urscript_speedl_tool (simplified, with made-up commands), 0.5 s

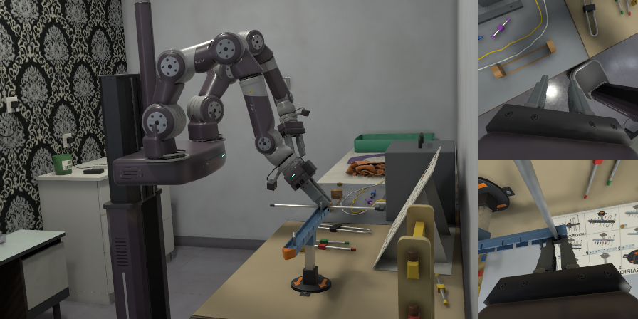R 208 364 1484, 62 75 -23, 35 0 94, 15. L 202 324 2126, 16 91 -39, -84 -9 -54, 40. Base. Camera 535, -1 16 99, 100 6 0

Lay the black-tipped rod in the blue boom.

right: speedl(in_tool([0.005, -0.001, 0.004, -0.01, 0.02, 0.01]), a=5)
right: rq_move(174)
left: speedl(in_tool([0.000, 0.000, 0.000, 0.00, 0.00, 0.00]), a=5)
left: rq_move(147)
set_base([0.000, 0.000, 0.000])
